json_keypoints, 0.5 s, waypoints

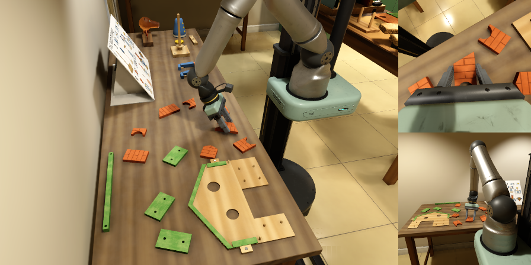R 109 -352 23, 23 48 -85, 90 -44 0, 52. Base. Camera 926 -638 690, -76 16 -63, 21 98 0
{"arm": {"points": [80.6, -409.1, 125.0, 76.1, -336.0, 23.4, 141.1, -367.8, 23.3]}, "base": [0.0, 0.0, 0.000]}

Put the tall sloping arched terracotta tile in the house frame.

{"arm": {"points": [95.1, -412.2, 161.4, 108.3, -342.0, 60.0, 158.2, -379.4, 59.9]}, "base": [-0.3, 0.0, 0.000]}
